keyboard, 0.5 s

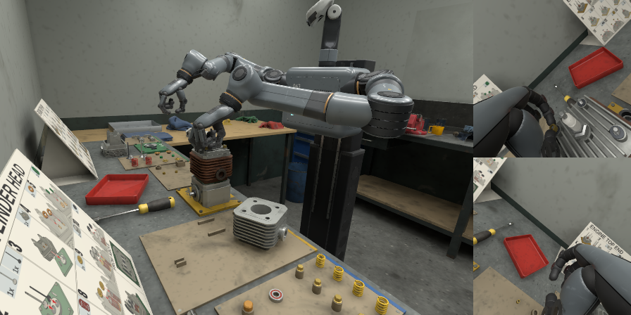R -237 143 987, 0 100 0, -83 0 -56, 9, tips 17 28 107, 26 64 109, 6 43 74, -13 40 67. L -76 203 713, 1 100 0, 92 -1 39, 0, tips 17 -38 106, 25 -58 108, 6 -44 67, -13 -40 59. Base. Camera 379, 1 29 96, 100 -4 0

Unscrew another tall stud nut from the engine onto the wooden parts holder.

L> d1 r1 w2 q22 j1 thumb 0 -1 0 index 0 1 0 middle 0 -1 -3 ring 0 -1 -1 B 0 0 0.1
